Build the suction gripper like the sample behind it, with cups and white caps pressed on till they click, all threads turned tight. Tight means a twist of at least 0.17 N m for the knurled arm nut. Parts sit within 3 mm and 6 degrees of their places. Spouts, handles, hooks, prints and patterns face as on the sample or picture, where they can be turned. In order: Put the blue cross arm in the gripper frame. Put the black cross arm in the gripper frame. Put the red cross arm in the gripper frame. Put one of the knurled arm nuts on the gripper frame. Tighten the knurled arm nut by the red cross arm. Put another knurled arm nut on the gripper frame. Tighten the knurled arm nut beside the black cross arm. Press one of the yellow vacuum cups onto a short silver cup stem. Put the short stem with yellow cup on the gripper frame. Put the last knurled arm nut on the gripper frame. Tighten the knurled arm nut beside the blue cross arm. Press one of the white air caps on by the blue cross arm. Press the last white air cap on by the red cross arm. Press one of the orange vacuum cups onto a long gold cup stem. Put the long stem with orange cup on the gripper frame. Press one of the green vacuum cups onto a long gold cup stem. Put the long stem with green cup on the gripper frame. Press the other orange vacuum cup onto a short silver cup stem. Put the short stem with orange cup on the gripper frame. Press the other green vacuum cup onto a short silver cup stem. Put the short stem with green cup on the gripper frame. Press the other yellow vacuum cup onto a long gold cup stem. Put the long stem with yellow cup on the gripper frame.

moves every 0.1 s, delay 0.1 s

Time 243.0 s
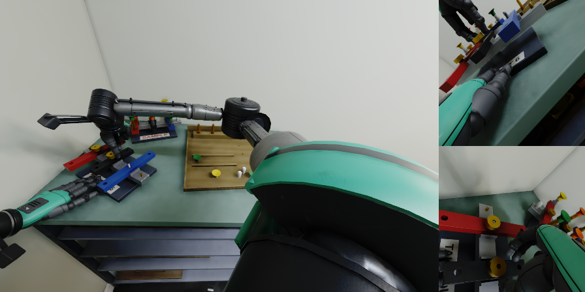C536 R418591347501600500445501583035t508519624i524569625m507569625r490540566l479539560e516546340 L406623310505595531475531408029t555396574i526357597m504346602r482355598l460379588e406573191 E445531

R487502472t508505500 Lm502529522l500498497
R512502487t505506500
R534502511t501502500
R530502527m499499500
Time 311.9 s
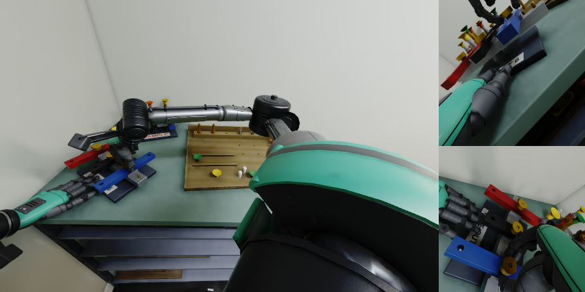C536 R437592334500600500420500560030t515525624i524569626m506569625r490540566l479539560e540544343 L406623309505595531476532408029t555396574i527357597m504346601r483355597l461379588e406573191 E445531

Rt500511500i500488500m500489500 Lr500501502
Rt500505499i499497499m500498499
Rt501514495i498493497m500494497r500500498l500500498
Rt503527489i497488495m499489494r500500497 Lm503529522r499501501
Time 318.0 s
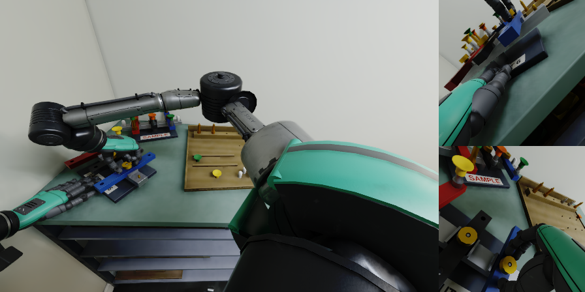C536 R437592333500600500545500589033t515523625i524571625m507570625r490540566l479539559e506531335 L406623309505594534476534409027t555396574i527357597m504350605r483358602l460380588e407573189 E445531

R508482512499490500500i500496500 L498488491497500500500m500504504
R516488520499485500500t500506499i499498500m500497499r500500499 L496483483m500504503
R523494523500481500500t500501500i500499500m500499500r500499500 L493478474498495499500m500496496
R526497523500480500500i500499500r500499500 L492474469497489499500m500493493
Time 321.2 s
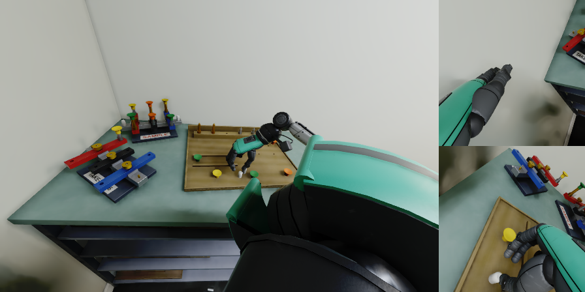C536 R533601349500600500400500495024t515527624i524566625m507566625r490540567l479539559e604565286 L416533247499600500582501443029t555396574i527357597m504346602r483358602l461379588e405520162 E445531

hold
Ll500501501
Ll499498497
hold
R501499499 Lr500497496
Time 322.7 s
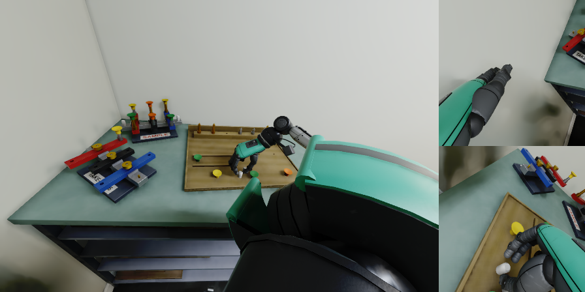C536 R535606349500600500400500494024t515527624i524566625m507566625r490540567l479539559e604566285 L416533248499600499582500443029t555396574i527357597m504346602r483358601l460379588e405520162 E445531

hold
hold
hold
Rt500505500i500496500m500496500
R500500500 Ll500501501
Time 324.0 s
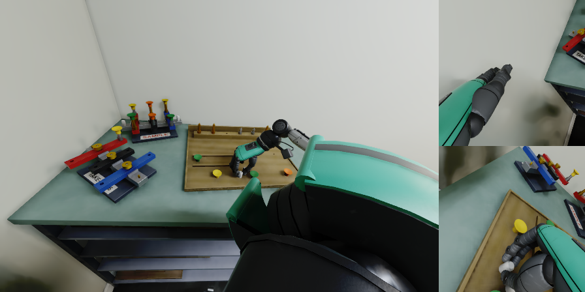C536 R535607349500600500400500494010t515535624i524559625m506559625r490540566l478539559e604566285 L416533248499600499582500443029t555396574i527357597m504346602r483358601l461379588e405520162 E445531

Rt502510497r500500497l501501497
R500499500i499495498r500500497l501501498
R498490499r500500497l501500498
R494480498500498500500t500509497r500500497l500500498
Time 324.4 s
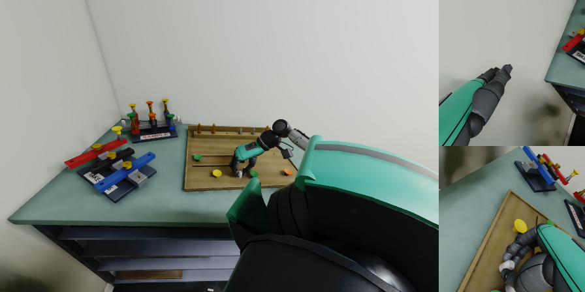C536 R535606349500600500400500494008t515536624i524559625m506559625r490540562l479540556e604566285 L416533248499600499582500443029t555396574i527357597m504346602r483358601l461379588e405520162 E445531

R478476494500495500500
R461478490500493501500r500500497l500500498e494495525
R449481488500491501500e490494534
R446485487499491501500r500501497l500501498e486493539
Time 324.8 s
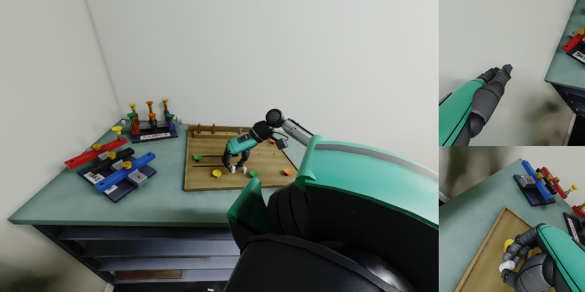C536 R521597346499600500401499485008t515536624i524559625m506559625r490540559l479540553e601563295 L416533248499600499582501443029t555396574i527357597m504346602r483358601l461379588e405520162 E445531

R446488486499491500500t501510497i499495498l500501498e484489541
R446490486500491501500t501512496i499494498m500494497e480486542
R445491486500490501500t501513496r499501499l500501499e477482543
R445491487500491501500e472480543 Ll500501501
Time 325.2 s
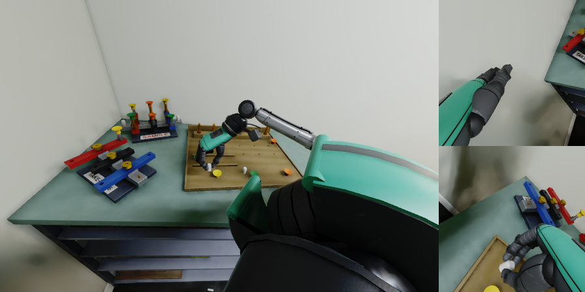C536 R498592340499600499404499471008t515536624i524559625m507559625r490541557l478541551e593557313 L417533247499600499582500443029t555396574i527357597m504346602r483358601l461379588e405520162 E445531

R445492487500491501500r499502499 Ll499498497
R445493487500491501500m499493497
R445494487500491502500
R445495487500491502500
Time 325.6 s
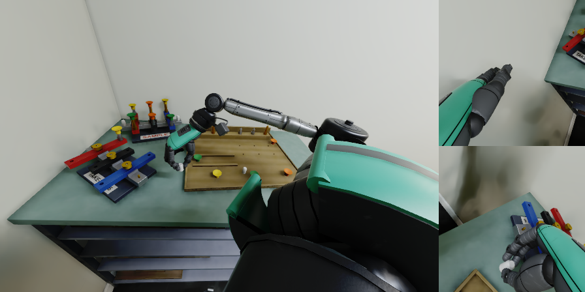C536 R474589334499600499409499458008t515536624i524559625m506559625r490543556l478542551e577546330 L417533248499600499582501443029t555396574i527357597m504346602r483358601l460380588e405520162 E445531

R445496488500491501500
R447497488500491501500
R455499490500493502500
R467501493500495502500e466486507
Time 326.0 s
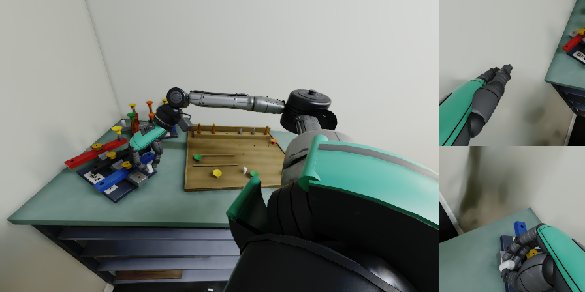C536 R453588329498600498415498447008t515536624i524559625m506559625r490543556l478542551e556535339 L417533248499600499582501443029t555396574i527357597m504346602r483358601l460379588e405520162 E445531

R482502497
R494500500500499501500
hold
hold
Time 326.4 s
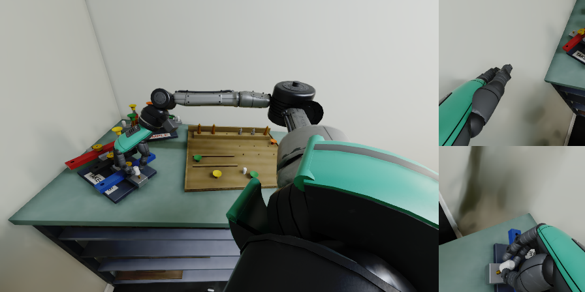C536 R448589328498600498417497445008t515536624i524559625m506559625r490543556l478542551e550533340 L416534248499600499582500443029t555396574i527357597m504346602r483358601l460379588e405520162 E445531

hold
hold
R500500500
R500503500500500501500 Ll500501501
R500505501 Ll500498497
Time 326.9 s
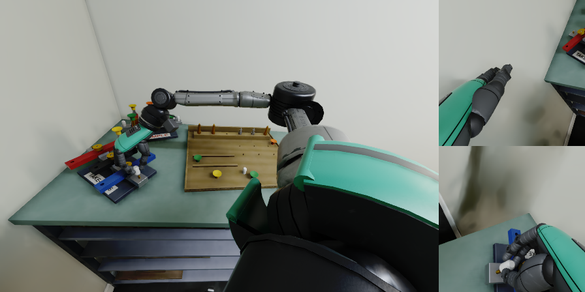C536 R448589328497600498417496445008t515536624i524559625m506559625r490543556l478542551e551534340 L416534248499600499582500443029t555396574i527357597m504346602r483358601l460380588e405520162 E445531

R501506502
R501505502500500501500
R500505501
R500505500
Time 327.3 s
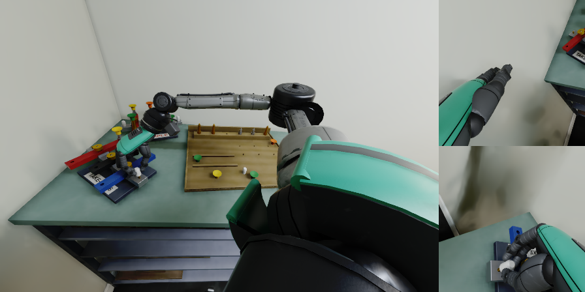C536 R448592329496600498417495445008t515536624i524559625m506559625r490543556l478542551e551535340 L416534248499600499582500443029t555396574i527357597m504346602r483358601l461379588e405520162 E445531

R500506500
R500506500
R500506500
R500505499
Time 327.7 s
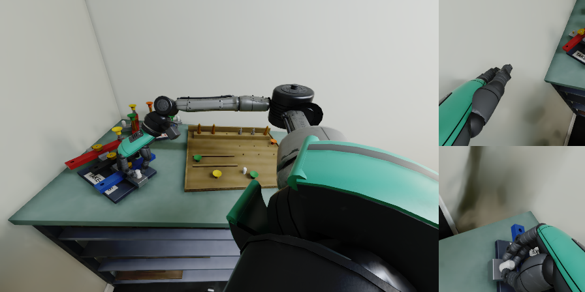C536 R448594329496600498417495445008t515536624i524559625m506559625r490543556l478542551e551535341 L416534248499600499582500443029t555396574i527357597m504346602r483358601l461379588e405520162 E445531

R500503499
hold
hold
R500500500t500506498i499497499m500497498
Rt501500500i500500501m500499500
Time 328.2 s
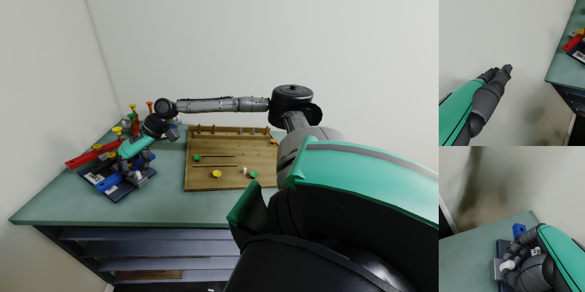C536 R448595329496600498417495445008t515536624i524559625m506559625r490543556l478542551e551535341 L416534248499600499582500443029t555396574i527357597m504346602r483358601l461379588e405520162 E445531

Rt500499500i500501500m500501500
Rt500499500i500502500m500502500
Rt500498500i500502499m500502500
Rt500497500i500503500m500503500
Ri500503500m500503500
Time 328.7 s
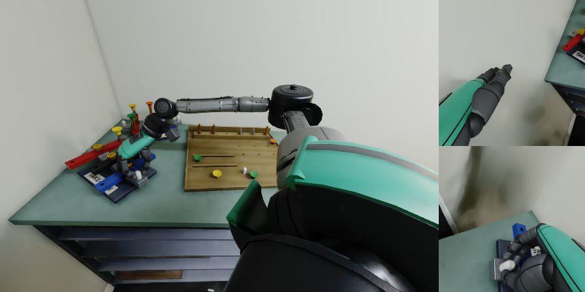C536 R448595329496600498417495445013t515534624i524561625m506561625r490543556l478542551e551535341 L416534248499600499582500443029t555396574i527357597m504346602r483358601l461379588e405520162 E445531

R500497500t500497500i500502500r500499502l500499502
R499489500501500498500i500501500r500499504l501498503 Ll500501501
R499482500502500496500t500498500r501497505l501498505 Ll499498497
R499485499r500499506l500499503
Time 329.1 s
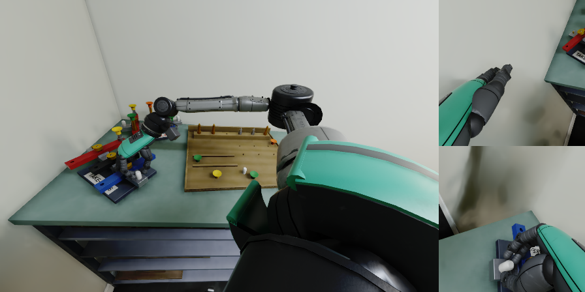C536 R447592329498600499417497445018t515531624i524564625m506564625r490541559l478540553e550534341 L416534248499600499582500443029t555396574i527357597m504346602r483358601l461380589e405520162 E445531

hold
R500499500500500499500r500501503l500500502
Rr500500502
R500500500r500500502
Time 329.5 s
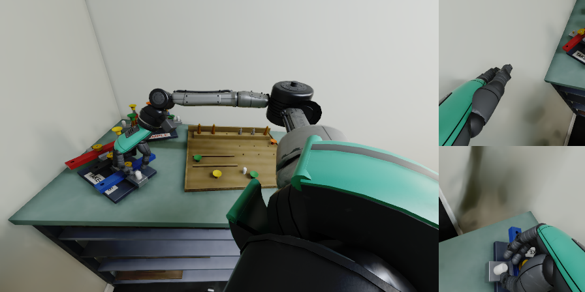C536 R447590329500600500417500445019t515530624i524564625m506564625r490541564l478539557e549533341 L416534248499600499582500443029t555396574i527357597m504346602r483358601l460379588e405520162 E445531

Rt500502500i500498500m500498500l501500503 Ll500498497
Rt500504500i500496500m500496500r500500501
R500501499
R500502500t500504500i500496500m500496500
R501503500t500503500i500496500m500496500
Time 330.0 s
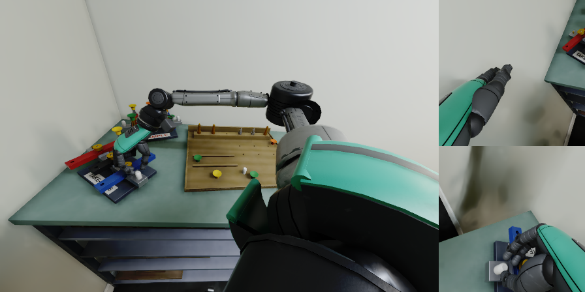C536 R447590329500600500416500445012t515533624i524560625m506560625r490540566l479539560e549533341 L416534248499600499582500443029t555396574i527357597m504346602r483358601l461380588e405520162 E445531

R501503500t500503500i500496500m500496500
R500503500t500503500i500496500m500496500 Lr500497496
R500507500t500503500i500495500m500496500
R501511500t500504500i500495500m500501500
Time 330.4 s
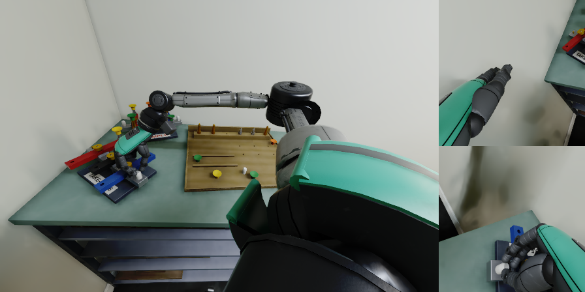C536 R447591329500600500416500445004t515537624i524556625m506556625r490540566l479539560e549534341 L416534248499600499582500443029t555396574i527357597m504346602r483357601l461380588e405520162 E445531

R502513500t500503499i499499499m500499499e500500500 Le500500499
R503516501t501507498i499499499m500498499r500500499l500500498
R502516501t501506498i498498499r500500498
Rr500500497l500500497
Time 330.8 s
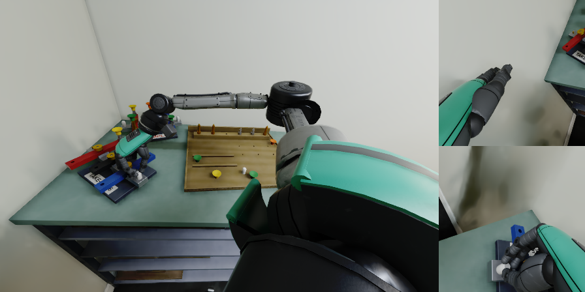C536 R447593330499600500416499445003t514538624i524555625m506556625r490540565l479539559e548534342 L416534248499600500582501443029t555396574i527357597m504346602r483357601l461380588e404520162 E445531

R502515501i499497499
hold
R503513501t501504499i500498499
R503505501t500501500i500499500m500499500
R504494501t500499500i500500501m500501500r500500501l500500501
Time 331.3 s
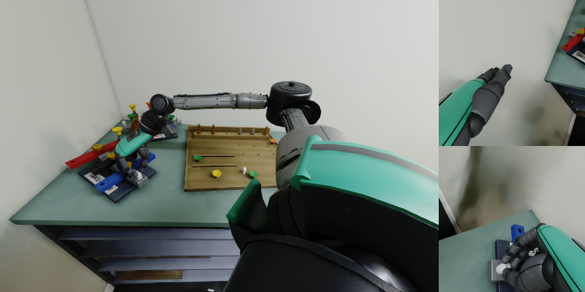C536 R447593329499600500416499445003t514538624i524555625m506556625r490540563l479539557e549534341 L416534248499600500582501443029t555396574i527357597m504346602r483357601l461379588e405520162 E445531

R512479503500501499500t500498500i499501500
R522466506500502500500t500497500i499501499m500501499
R536470510t500494500i500507499m500504499
R546484512500502500500t501492501i500510500m500508500r500500501l500500501
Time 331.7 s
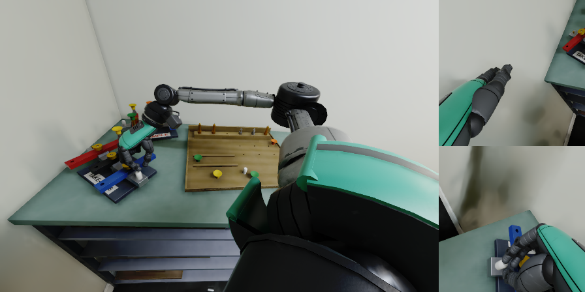C536 R454583331500600500416500446007t514536624i523557625m506558625r490540564l478539558e558535338 L416534248499600499582500443029t555396574i527357597m504346602r483357601l461379588e405520162 E445531

R550495514500503500500r500500502
R551499515
R551503515500502499500m500502500l501500501e539527476
R551505514499503499500e536530474
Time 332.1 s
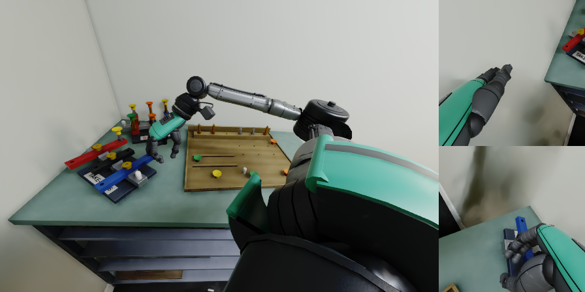C536 R475581337499600500414499449022t514528624i523566625m506565625r490540565l478539559e577545330 L416534248499600499582500443029t555396574i527357597m504346602r483357601l461379588e405520162 E445531

R551507514499503499500e531529473
R551508515500502499500e528527471
R551510515500502499500 Ll500501501
R551511515500502499500 Ll499498497
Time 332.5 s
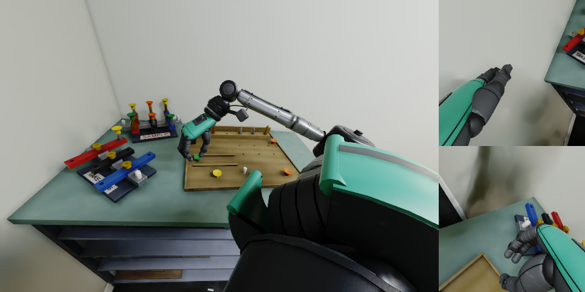C536 R496584343499600500412499453023t514528625i523566625m506566625r490540566l479539559e589557318 L416533248499600500582500443029t555396574i527357597m504346602r483357601l461379588e405520162 E445531

R551513515500502499500
R550514515500502499500
R550515515500503499500e513514474
R550517514500503499500e510513476
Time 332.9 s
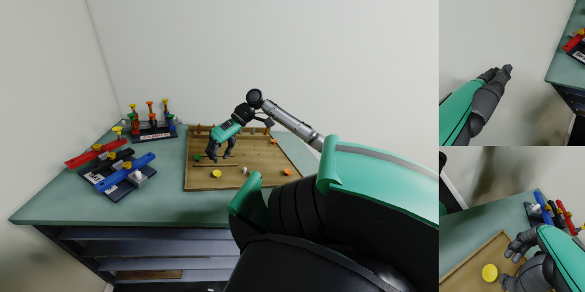C536 R517589349500600500410500456023t514528625i523566625m506566625r490540566l479539559e596563306 L416533248499600499582500443029t555396574i527357597m504346602r483357601l460380588e405520162 E445531

R548519514500502500500e509509478 Ll500498497
R545520513500502500500e507505482
R534521510500502499500e504506487
R521518506
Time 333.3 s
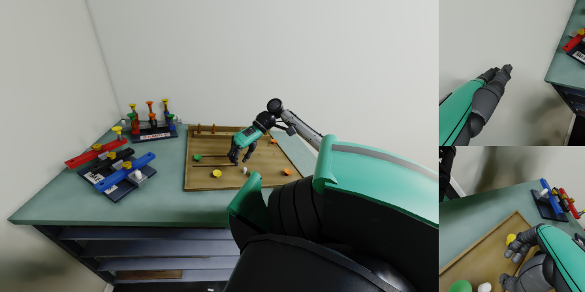C536 R537598354499600500409499460023t514528625i523566625m506566625r490540566l479539559e599567298 L416533248499600499582501443029t555396574i527357597m504346602r483357601l461380588e405520162 E445531

R509511503
hold
R500500500
hold
